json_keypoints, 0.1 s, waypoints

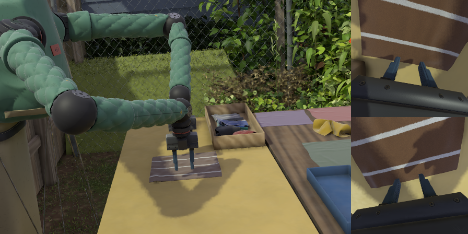R 632 -261 46, 0 0 -100, 100 5 0, 45. L 625 -39 45, 0 0 -100, -100 -6 0, 46. Base. Camera 709 -1861 679, -6 96 -27, 100 4 -8
{"right": {"points": [631.0, -261.8, 165.6, 598.8, -263.2, 45.4, 664.2, -259.7, 45.7]}, "left": {"points": [625.4, -39.1, 164.6, 592.4, -40.4, 44.6, 658.2, -36.8, 44.6]}, "base": [0.0, 0.0, 0.000]}

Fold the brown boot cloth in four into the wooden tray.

{"right": {"points": [630.8, -261.5, 162.2, 598.8, -262.9, 42.0, 664.2, -259.4, 42.4]}, "left": {"points": [623.3, -38.3, 160.4, 592.4, -40.0, 39.9, 658.2, -36.5, 41.0]}}
